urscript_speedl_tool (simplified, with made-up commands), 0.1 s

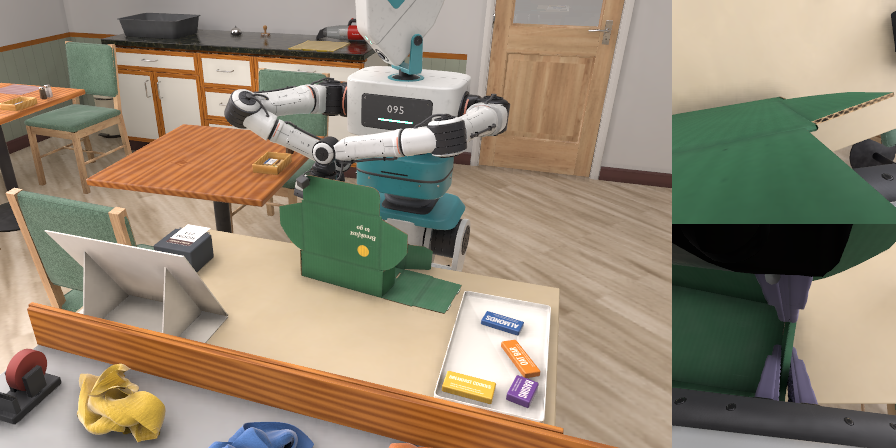R -56 813 1436, -23 88 -40, -90 -4 44, 10. L -70 752 1392, -17 99 1, -87 -15 47, 0. Base. Camera 845, 0 45 89, 100 1 0

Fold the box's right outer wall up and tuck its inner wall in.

right: speedl(in_tool([0.000, 0.000, 0.000, 0.00, 0.00, 0.00]), a=5)
right: rq_move(240)
left: speedl(in_tool([0.000, 0.000, 0.000, 0.00, 0.00, 0.00]), a=5)
left: rq_move(255)
set_base([0.000, 0.000, 0.00])
